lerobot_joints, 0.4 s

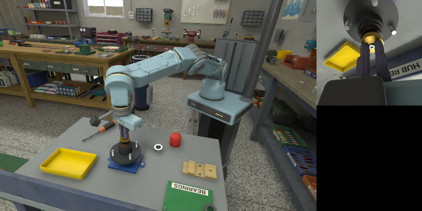R joints -14 68 -38 40 7 94 136, 767 44 137, 0 0 -100, -11 99 0, 8. Torso joints 577. Camera 1024 470 505, -63 -63 -46, -72 70 3
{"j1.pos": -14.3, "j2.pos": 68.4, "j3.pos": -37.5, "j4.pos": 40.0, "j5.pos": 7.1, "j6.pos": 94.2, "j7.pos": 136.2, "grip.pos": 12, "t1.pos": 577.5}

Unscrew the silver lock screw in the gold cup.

{"j1.pos": -12.4, "j2.pos": 67.9, "j3.pos": -30.8, "j4.pos": 38.5, "j5.pos": 1.1, "j6.pos": 93.1, "j7.pos": 106.2, "grip.pos": 0, "t1.pos": 577.5}
